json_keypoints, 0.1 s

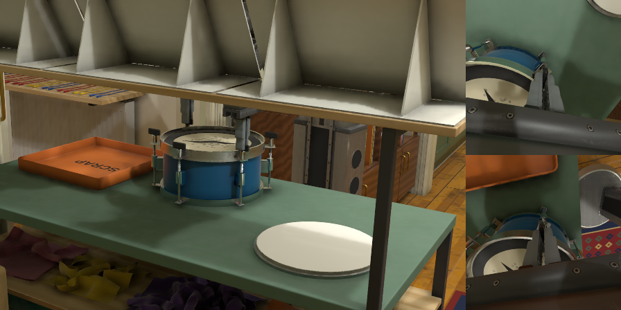R 425 -127 979, 0 1 -100, -99 -16 0, 6. L 531 151 979, 0 0 -100, 99 16 0, 6. Base. Camera 1731 1102 1386, -75 -61 -27, -64 77 3
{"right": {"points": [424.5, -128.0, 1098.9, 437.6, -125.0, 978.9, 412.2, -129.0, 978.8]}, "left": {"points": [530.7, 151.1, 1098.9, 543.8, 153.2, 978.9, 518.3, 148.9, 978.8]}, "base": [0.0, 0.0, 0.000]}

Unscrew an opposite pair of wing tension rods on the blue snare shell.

{"right": {"points": [417.2, -129.3, 1098.7, 427.2, -126.9, 978.7, 407.1, -130.1, 978.7]}, "left": {"points": [524.0, 150.5, 1098.7, 533.8, 152.2, 978.7, 514.0, 148.8, 978.7]}, "base": [-0.3, 0.0, 0.000]}
